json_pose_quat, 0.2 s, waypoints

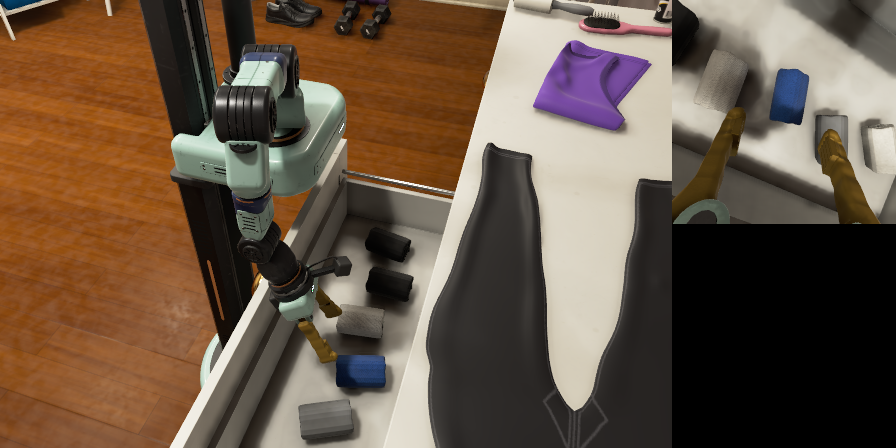R 225 -216 118, 44 5 -89, 24 -97 7, 80. Camera 427 -748 932, -23 67 -70, 95 32 -1
{"arm": {"position": [0.225, -0.216, 0.118], "rotation": [0.006, 0.965, 0.125, 0.229], "gripper": 0.080}}

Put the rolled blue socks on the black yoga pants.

{"arm": {"position": [0.236, -0.215, 0.097], "rotation": [0.013, 0.964, 0.130, 0.231]}}
